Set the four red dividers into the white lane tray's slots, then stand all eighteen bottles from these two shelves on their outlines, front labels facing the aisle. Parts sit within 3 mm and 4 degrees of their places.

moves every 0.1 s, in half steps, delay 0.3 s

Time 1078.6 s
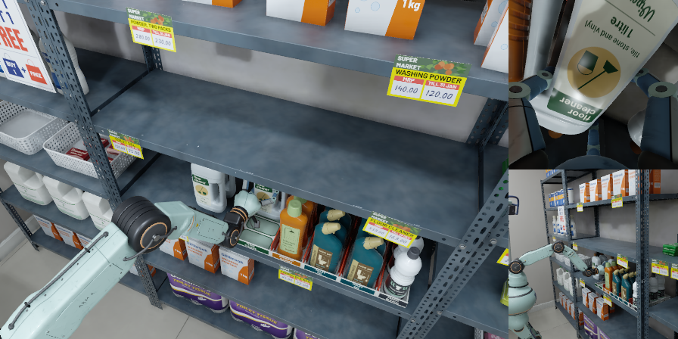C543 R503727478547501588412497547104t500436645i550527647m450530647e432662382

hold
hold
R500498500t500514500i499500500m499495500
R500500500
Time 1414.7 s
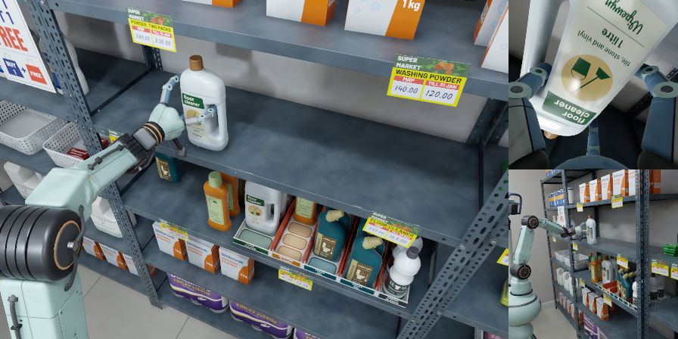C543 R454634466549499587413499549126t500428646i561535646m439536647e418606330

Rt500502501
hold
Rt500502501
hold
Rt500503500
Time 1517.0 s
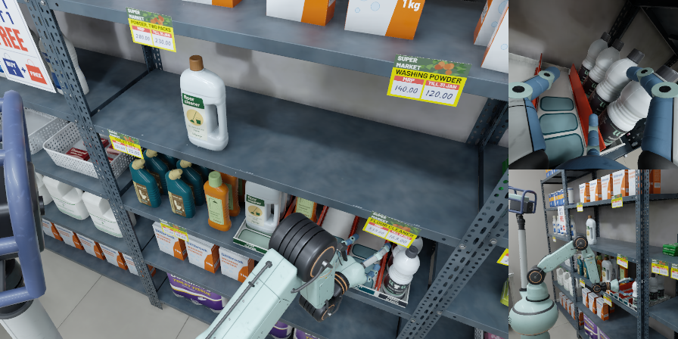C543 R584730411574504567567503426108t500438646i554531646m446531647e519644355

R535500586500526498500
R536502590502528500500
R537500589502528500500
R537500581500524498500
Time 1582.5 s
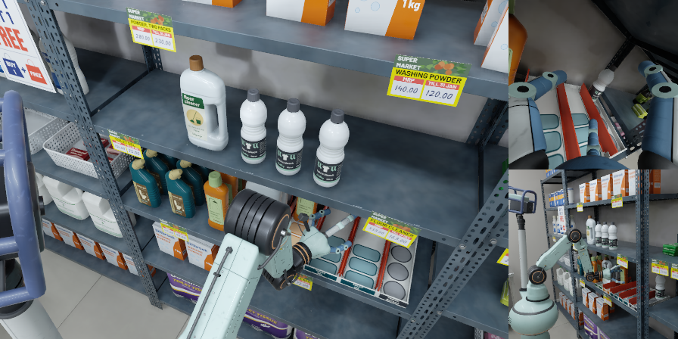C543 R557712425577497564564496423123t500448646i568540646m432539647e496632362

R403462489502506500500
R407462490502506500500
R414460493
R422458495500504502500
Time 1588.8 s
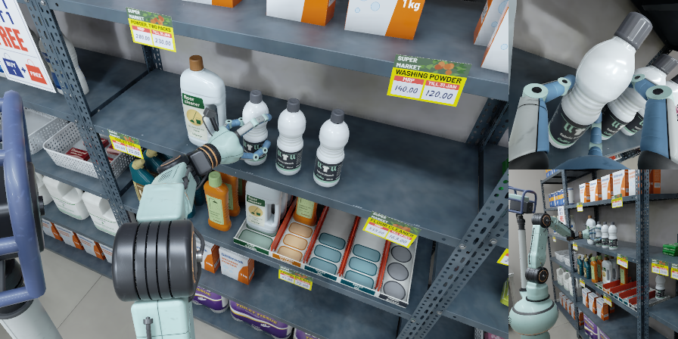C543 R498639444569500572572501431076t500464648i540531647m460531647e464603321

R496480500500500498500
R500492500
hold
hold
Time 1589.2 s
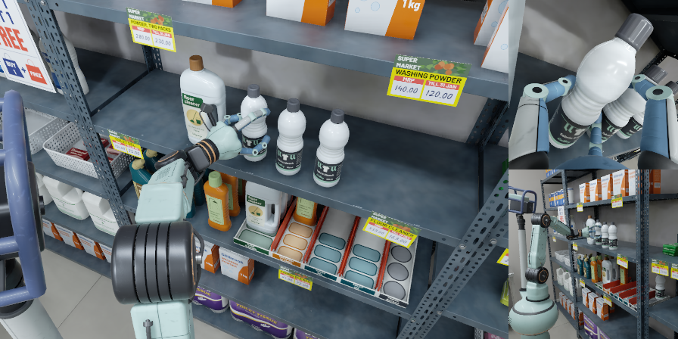C543 R497634444570498572572498430076t500464648i540532647m459532647e464602320

R501496476500502500500
R503496450500504500500
R512494427500504500500
R520494414500506500500
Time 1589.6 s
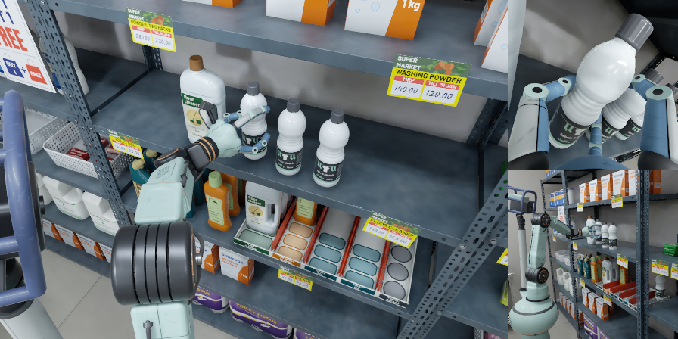C543 R497633445570498572572497430076t500464648i540532647m459532647e464602320

R532496413502508502500
R545500420502508502500
R560504430500508502500
R571506435500508502500
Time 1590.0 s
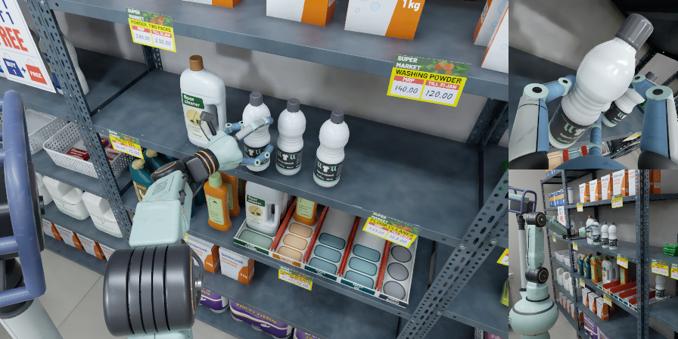C543 R499633430572497570570497428076t500464648i540532647m459532647e465600308

R577508440502508502500
R581508442502510502500
R580510446500510502500
R580510448500508502500
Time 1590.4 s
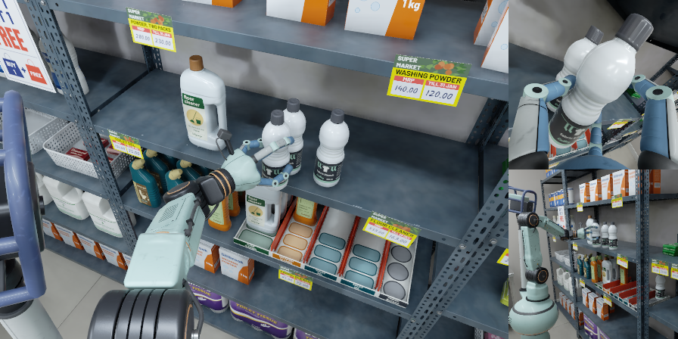C543 R512634414575498566566498425076t500464648i540532647m459532647e466600293

R580512450500508502500
R580514452500508502500
R577518454500508500500
R577520456502508500500
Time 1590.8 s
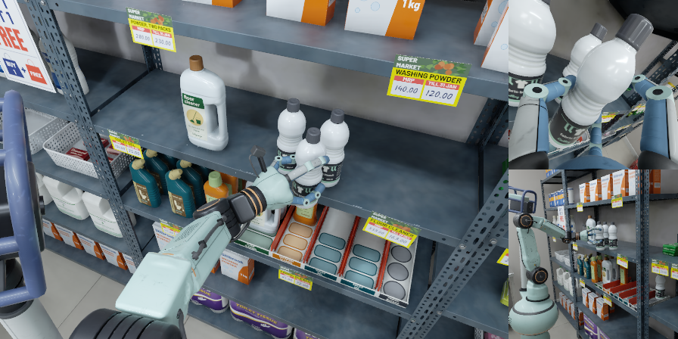C543 R530637402579499561561499421076t500464648i540532647m459532647e461601287

R577526454502508500500
R578536452500506500500
R577546454
R577552456
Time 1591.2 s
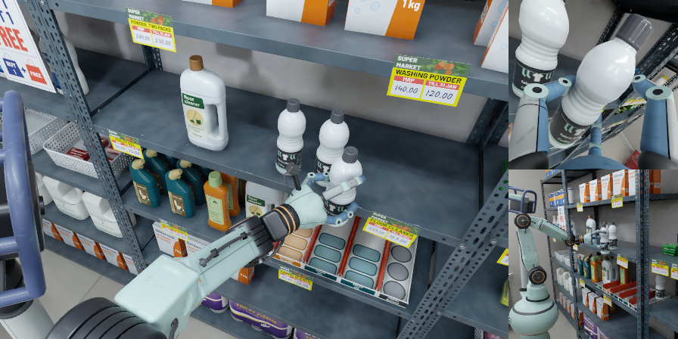C543 R547641391582499557557500418076t500464648i540532647m459532647e456601290

R579554458500498500500
R579556460500496500500
R576562464500494500500
R570568467500494500500
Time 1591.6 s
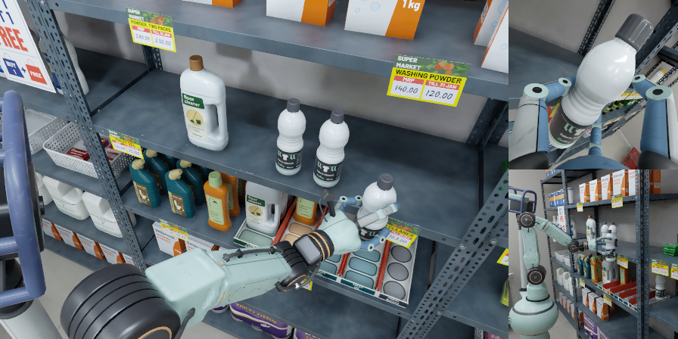C543 R564651381583499555555500417076t500464648i540532647m459532647e460600301

R560578470500494500500
R551584475500496500500
R542592480500496500500
R538596488500496500500
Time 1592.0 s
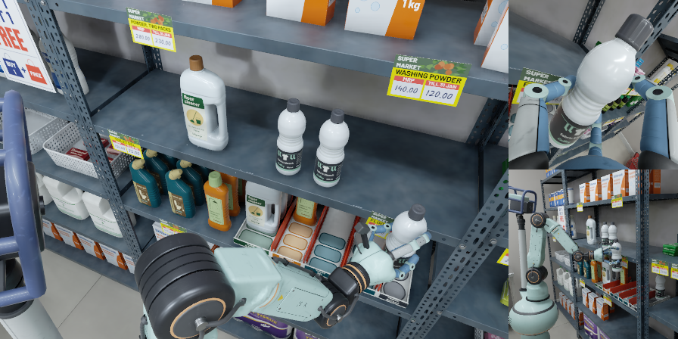C543 R581665373581500559559500419076t500464648i540532647m459532647e477602312

R534598498500496500500
R531596509498496498500
R527592525498496496500
R525582543498496496500
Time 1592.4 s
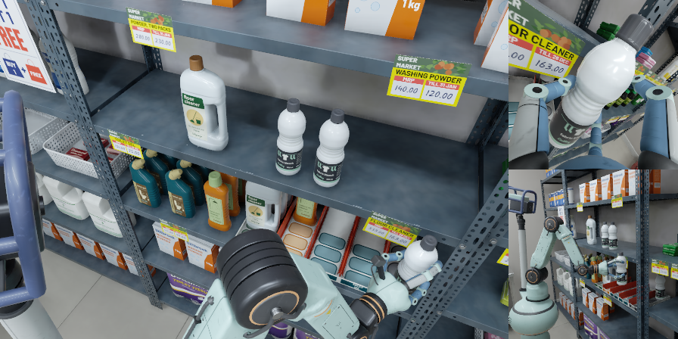C543 R591686369578500562562500422076t500464648i540532647m459532647e501611319

R522568561498496496500
R520550571498496498500
R521538581500494500500
R523530585500494500500
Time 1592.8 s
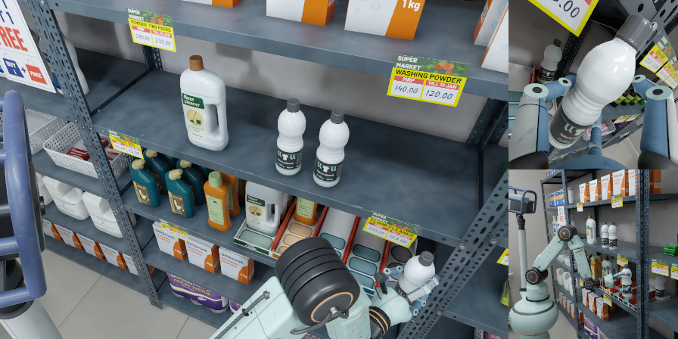C543 R598706374576498565565498424076t500464648i540532647m459532647e521626327

R529526584500494500500
R534520578500494500500
R534514572500494500500
R533510566500494500500
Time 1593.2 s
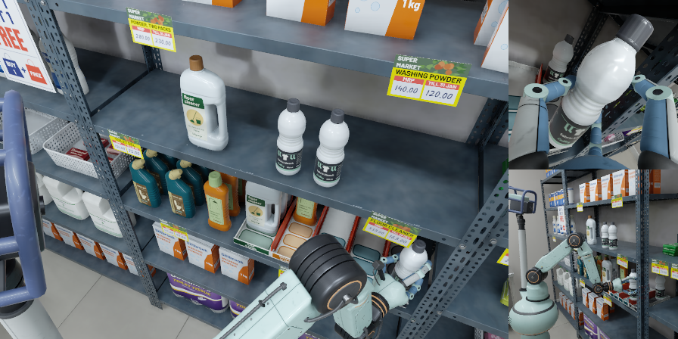C543 R603716392573497568568497426076t500464648i540532647m459532647e527638338

R533512566500494500500
R531518564
R529524562
R526526559
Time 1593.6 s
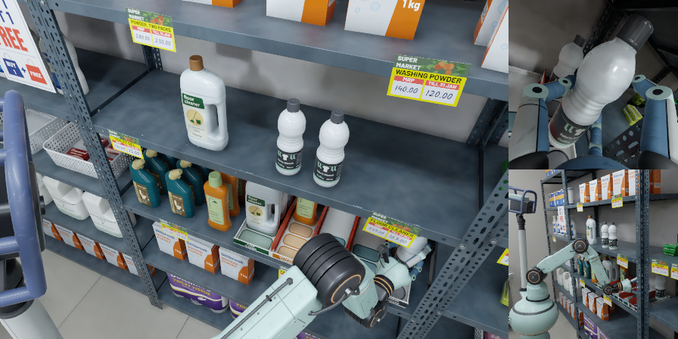C543 R611721408570497571571496430076t500464648i540532647m459532647e530647345

R521522549
R514516534
R508506517
hold
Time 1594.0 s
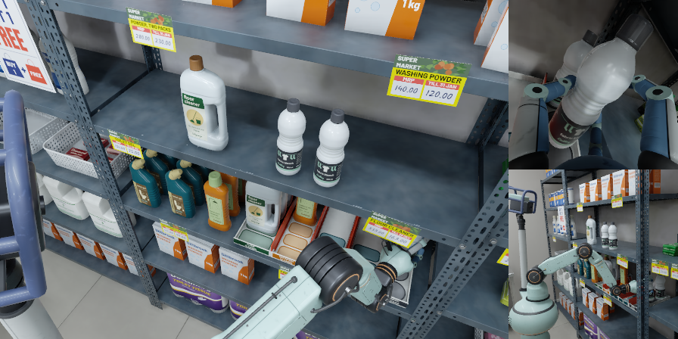C543 R617726420569497572572496431076t500464648i540532647m459532647e532658351

hold
hold
R500496500500498500500
hold
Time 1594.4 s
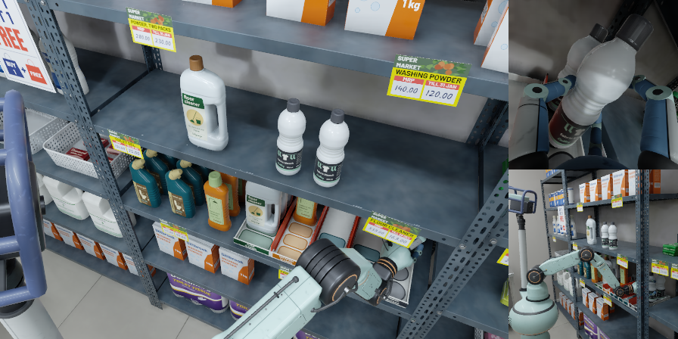C543 R620730427569497572572496431076t500464648i540532647m459532647e533663353

hold
hold
R502500504
R505504509500498502500
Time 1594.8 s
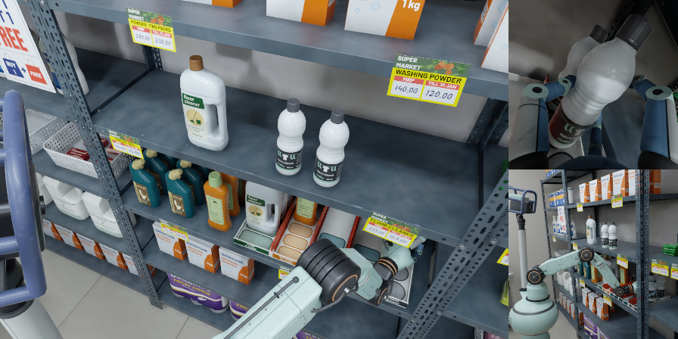C543 R620730427569497573573496431076t500464648i540532647m459532647e533663353

R505506511
R503504506
R500504504
hold
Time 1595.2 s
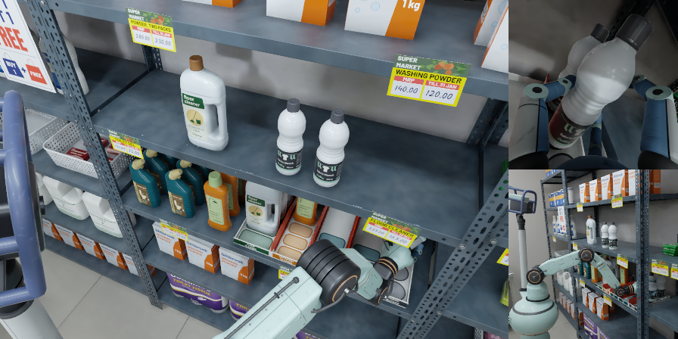C543 R621730428568498573573496432076t500464648i540532647m459532647e533664353

hold
hold
hold
hold
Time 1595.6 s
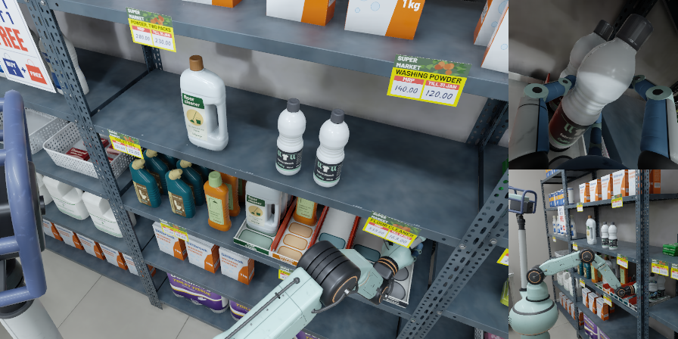C543 R621732429568498573573496432076t500464648i540532647m459532647e533665354

hold
hold
R498500498
hold
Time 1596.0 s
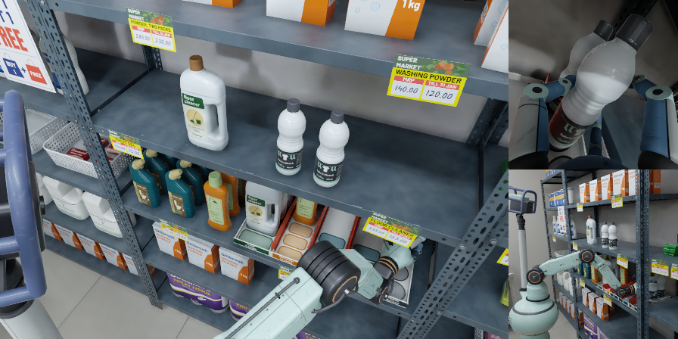C543 R621732429568498573573497432076t500464648i540532647m459532647e533665354

R498502500
hold
hold
hold
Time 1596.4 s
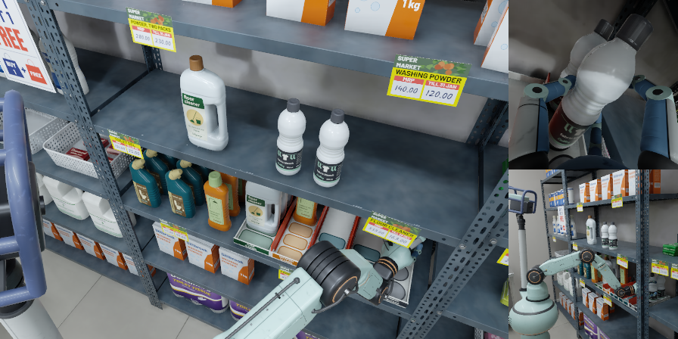C543 R621732428568498573573497432076t500464648i540532647m459532647e533665354

hold
hold
R498496498
hold
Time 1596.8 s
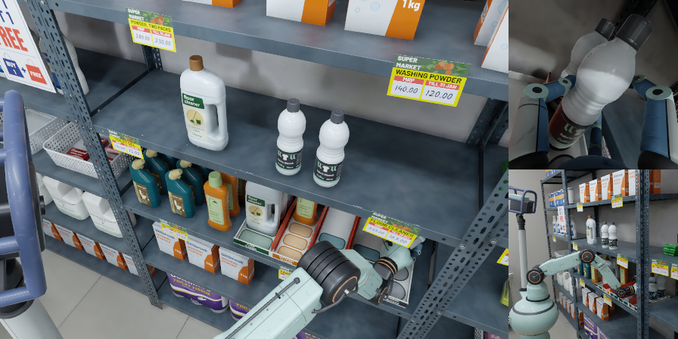C543 R621732429568498573573497432076t500464648i540532647m459532647e533666354

R500496500
hold
hold
Rt500489500i510506500m490506500
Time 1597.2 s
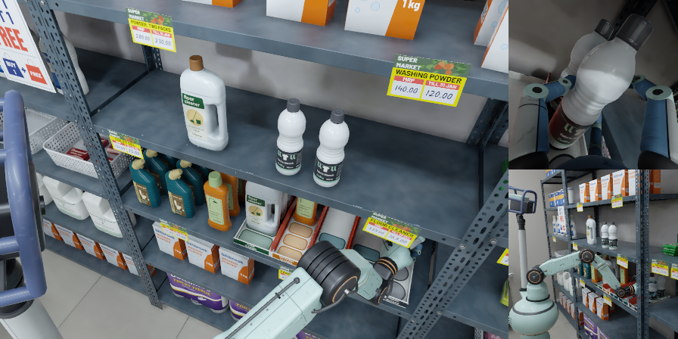C543 R621732428568498573573497432076t500464648i540532647m459532647e533665354

Rt500474499i511507501
Rt500471499i516508499m487508500
R498504498t500473497i513506499m489505500
Rt500496499i511501500m490501500
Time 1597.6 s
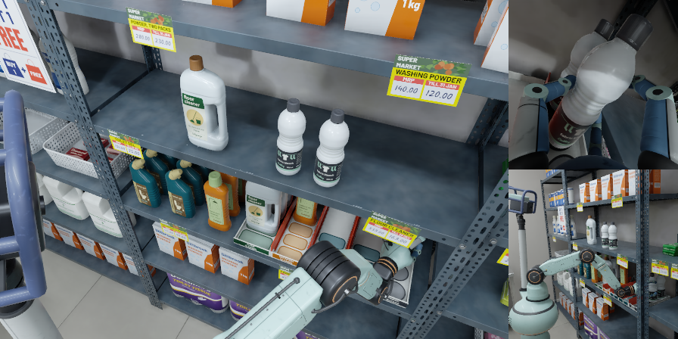C543 R621732429568498573573497432078t500463648i540533647m458532647e533665354

Rt500508500i508498501m491499500
Rt500512501i508498501m491500500
Rt500508500i507500500m492501499
Ri507502499m493502499
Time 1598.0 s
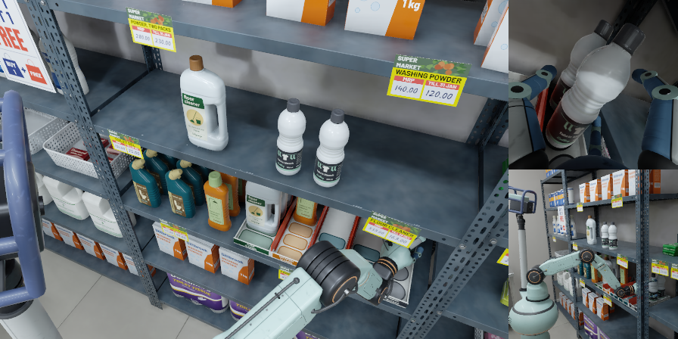C543 R621732428568498573573497432121t500433646i557540647m443539648e533665354

Rt500502500
Rt500502500
Rm499500500
Ri501500500
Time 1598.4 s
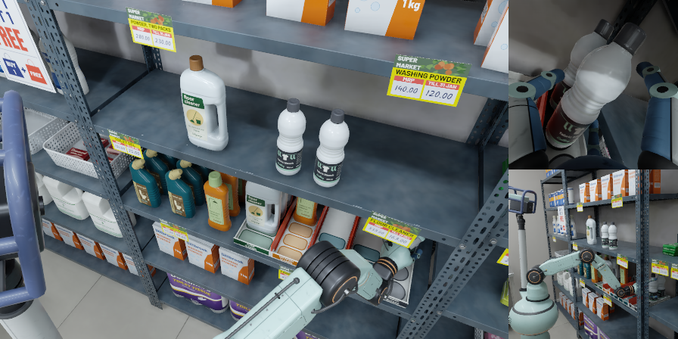C543 R621732428568498573573497432124t500445647i566539647m433539647e533665354

Rt500501500
hold
Rt500501499
R491500489
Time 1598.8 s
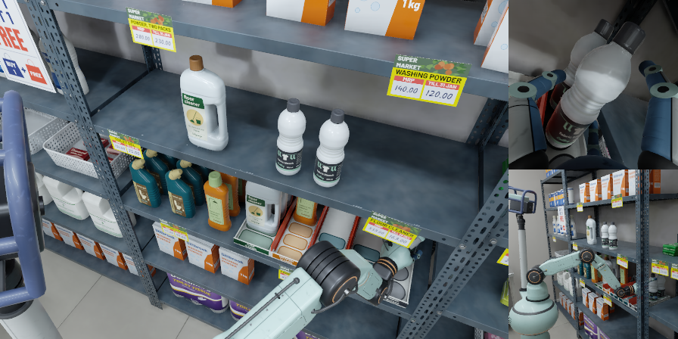C543 R621732428568498573573497432126t500447647i569540647m430540647e533665354

R475500469
R459494447t500501500
R447486432500498498500
R444472423500496498500
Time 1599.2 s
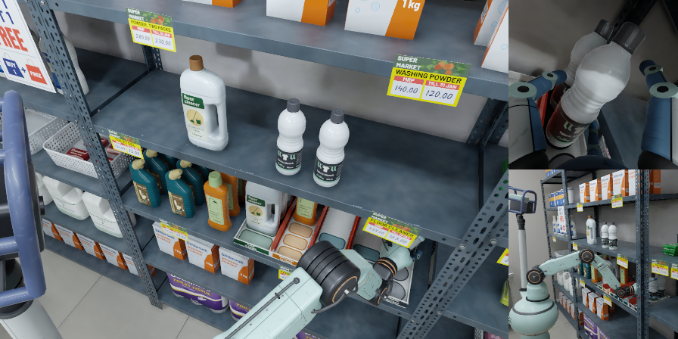C543 R620732427568498573573497432126t500448646i570541647m430540647e533665353

R449456418500494500500
R455444419500492500500
R459438419500492500500t500499500
R460434421500492500500
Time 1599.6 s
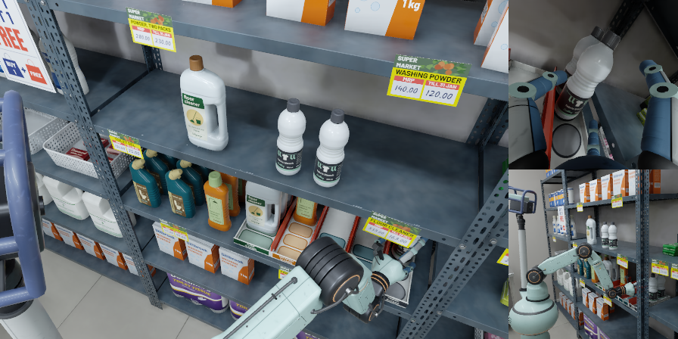C543 R609729414567498574574496433125t500449646i569540647m430540647e532654348

R458432423500490500500
R454430429502490500500
R449426436502492502500
R445422450500492502500
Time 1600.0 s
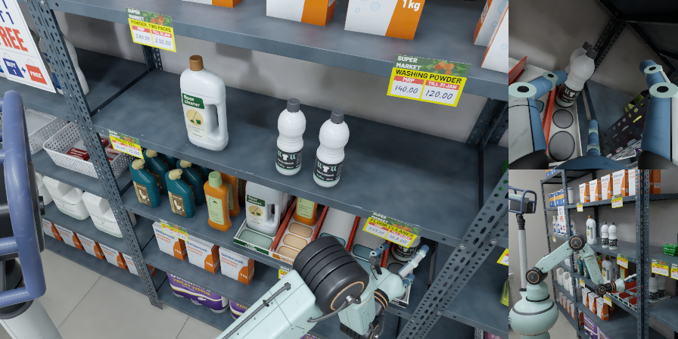C543 R599717396563498578578496437126t500448646i569540647m430540647e528638336

R440416461500492500500
R442410478500492500500
R446406496500494502500
R448404512500496502500
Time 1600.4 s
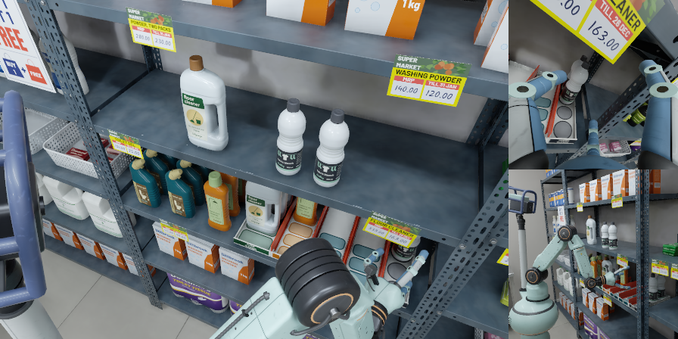C543 R588701382558499581581498442126t500448646i569540647m430540647e517622324

R451404527500496500500
R452408535
R449414541500502500500
R441420546502506500500
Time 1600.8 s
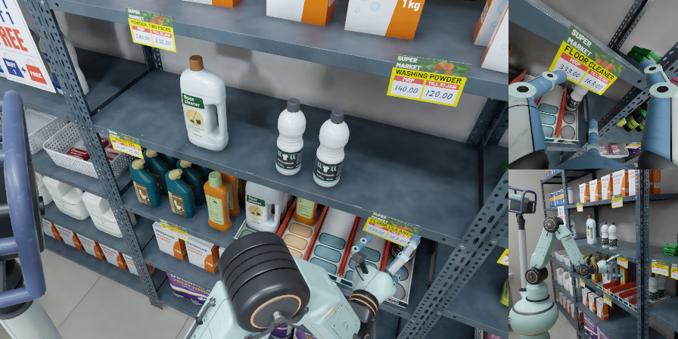C543 R575681381555500584584498445126t500448646i569540647m430540647e496608317

R432428549502506500500
R428436552500508500500
R426442552500508500500
R422452548500508500500
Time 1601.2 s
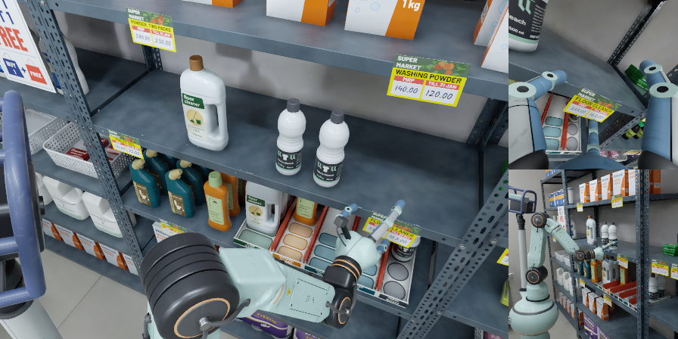C543 R564662389556499583583498444126t500448646i569540647m430540647e473601310

R421458544500508500500
R422466536500506500500
R423472526500506500500
R417478519500506500500
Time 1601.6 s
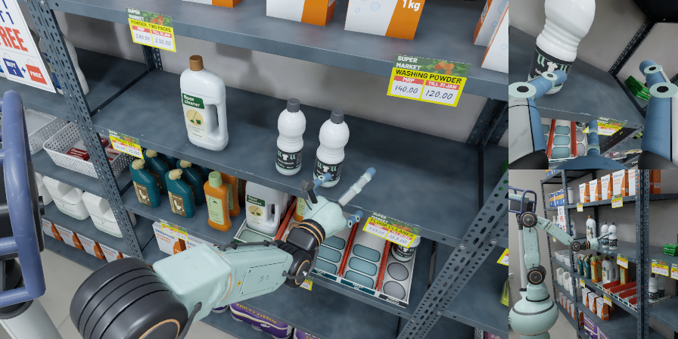C543 R547649401562499579579498438126t500448646i569540647m430540647e460600300

R408484516500506500500
R404488516500506500500
R404494516500506500500
R418498517500506502500
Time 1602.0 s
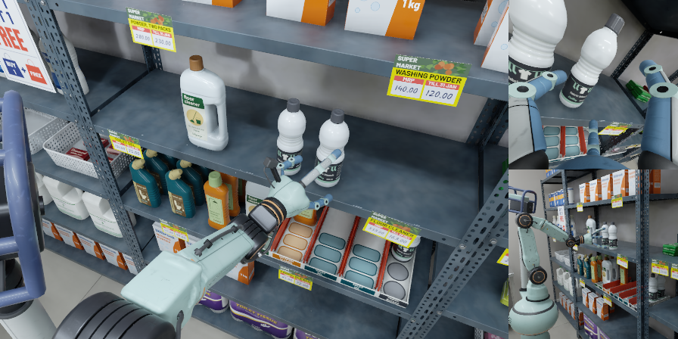C543 R529642407566499576576498434126t500448646i569540647m430540647e459600290

R441500522
R470498519
R489500509
R498500502
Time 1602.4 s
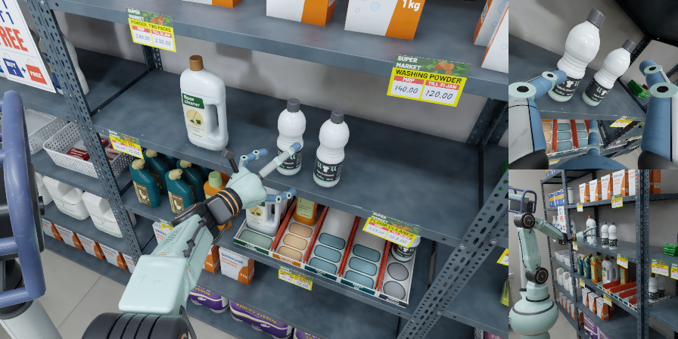C543 R511640410569498573573499431126t500448646i570540647m430540647e465601289

hold
hold
hold
R502500500
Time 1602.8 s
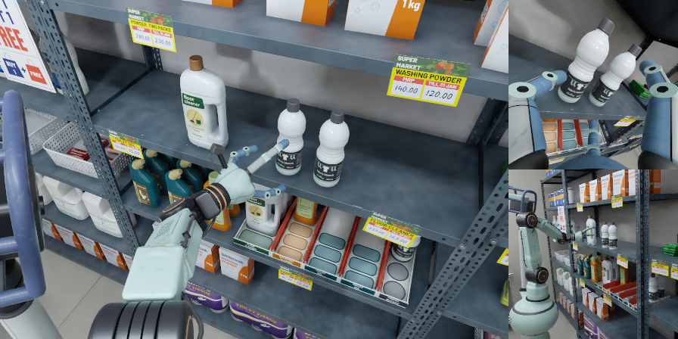C543 R505640413569499572572499431126t500448646i569540647m430540647e466600291

hold
R502500500
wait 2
Rt500487501i497498500m503498500
Ri496498500m504498500
Ri496497500m504497500
Rt500496500i495497500m505497500
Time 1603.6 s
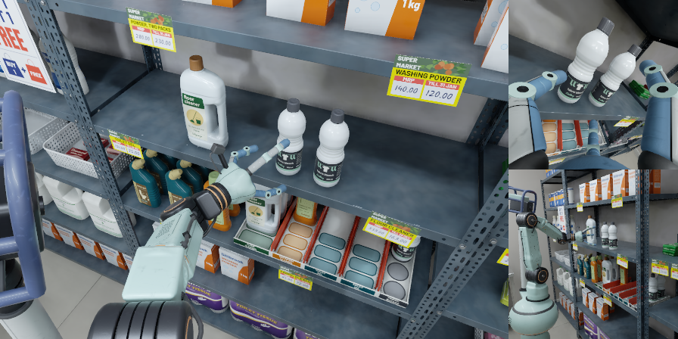C543 R505640413569499572572499431126t500448646i569540647m430540647e466600291

Ri495497500m506497500
Ri494497500m506497500
Ri494497500m506497500
hold
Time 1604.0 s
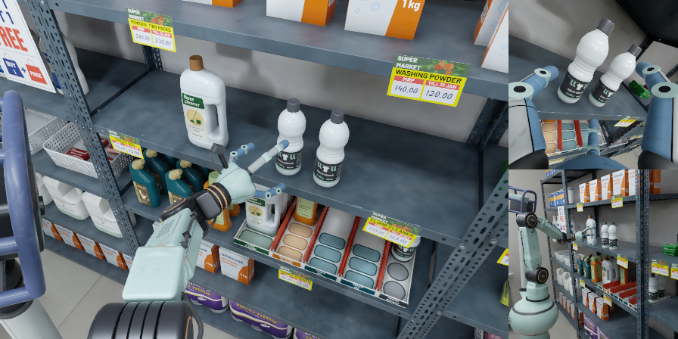C543 R505640413569499572572499431126t500435647i564537647m436537647e466600291

hold
hold
hold
R510500515500502502500
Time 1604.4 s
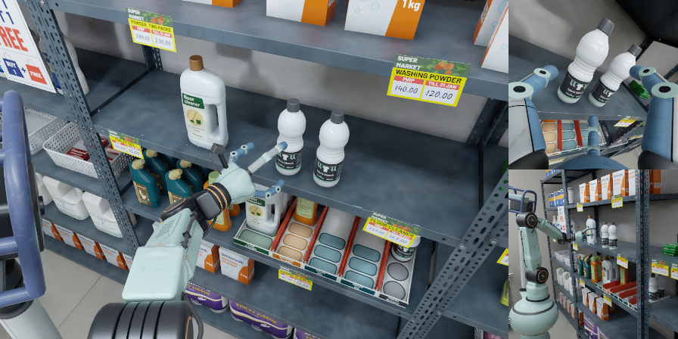C543 R505640413569499572572499431115t500435647i557533647m443533647e466600291

R523498533
R531498544
R533498548
R535500546502500502500
R534500540
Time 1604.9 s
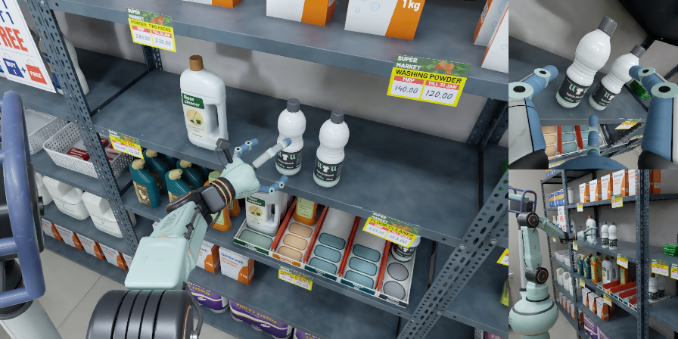C543 R508639418570500571571500430115t500435647i557533647m443533647e466600295

R532500536
R531498532
R527500529
R522500522
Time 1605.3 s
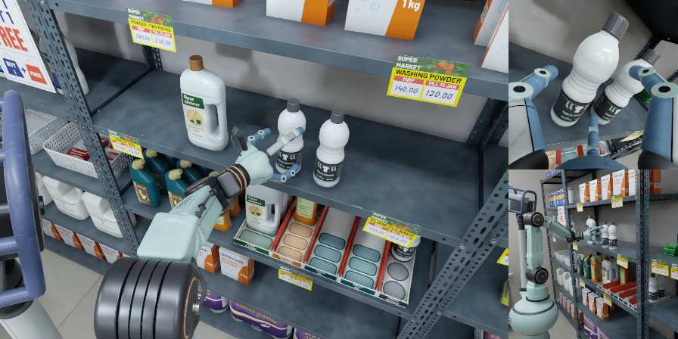C543 R515639426570500571571501430115t500435647i557533647m443533647e465600305

R513500511
R504500502
hold
hold
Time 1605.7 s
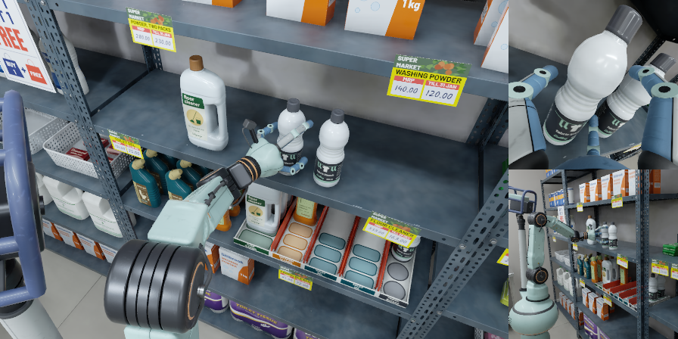C543 R522639433570500571571501430115t500435647i557533647m443533647e466601311

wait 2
Rt500517500i484491500m516491500
Rt500530501i481489501m519489501
Rt500530500i483490500m517490500
Rt500521498i490494499m510494499
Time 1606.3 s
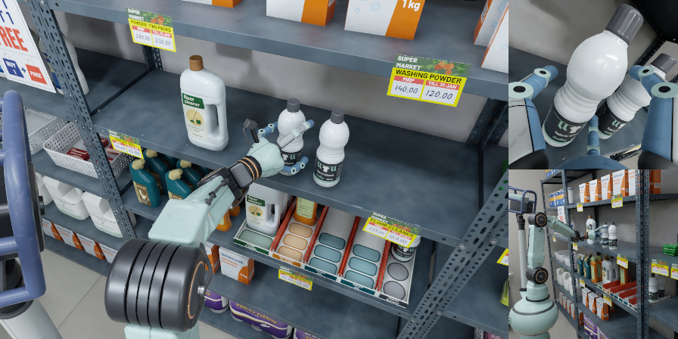C543 R522639433570500571571501430115t500435647i557533647m443533647e466601312

Rt500528494i490492497m513489497
Rt500531492i489490497
Rt500532491m511488498
Rt500532490i491488499m509488499
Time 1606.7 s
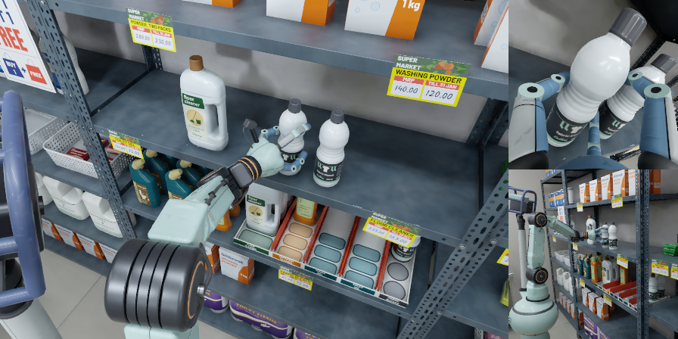C543 R521639433570500571571501430080t500456649i542526648m458527648e466601312

Rt500532489i492487499m508487499
Ri493487499
hold
hold
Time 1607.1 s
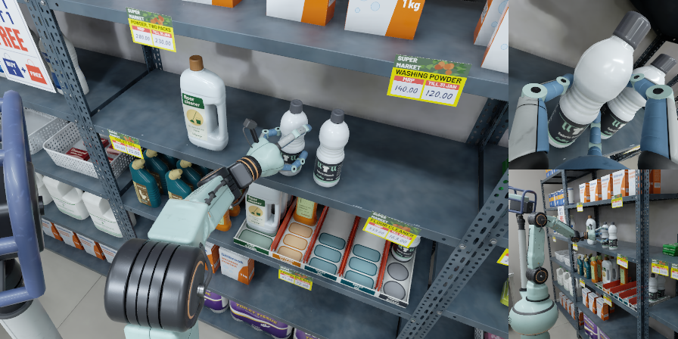C543 R521639433570500571571501430076t500461648i540529647m460529647e466601312

R500498500
R500494500498500498500
R498486502498500496500
R496480502
